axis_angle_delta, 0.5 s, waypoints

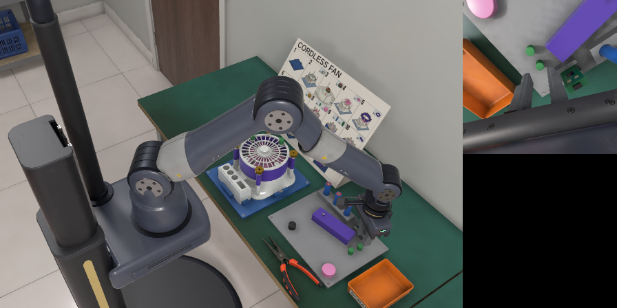R 488 -340 61, 0 1 -100, 35 94 1, 25. Base. Camera -215 -755 1128, 38 58 -72, 84 -55 1

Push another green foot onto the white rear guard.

position: -0.2 0.0 -4.5; rotation: -0.65 -0.76 -0.02 0.5
base: 0.0 0.0 0.0
